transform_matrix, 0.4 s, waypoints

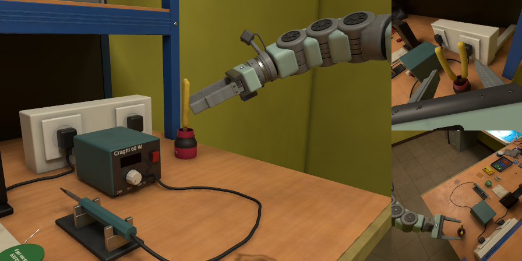R 186 -520 125, 67 -59 -45, -66 -75 1, 78. Base. Camera 740 18 269, -70 -67 -26, -69 72 0
matrix: 0.343 -0.657 0.671 0.186 -0.289 -0.754 -0.591 -0.520 0.894 0.009 -0.449 0.125; gripper: 0.078
base: 0.000 0.000 0.000

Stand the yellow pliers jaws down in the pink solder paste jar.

matrix: 0.435 -0.655 0.618 0.147 -0.366 -0.756 -0.543 -0.486 0.823 0.010 -0.568 0.157
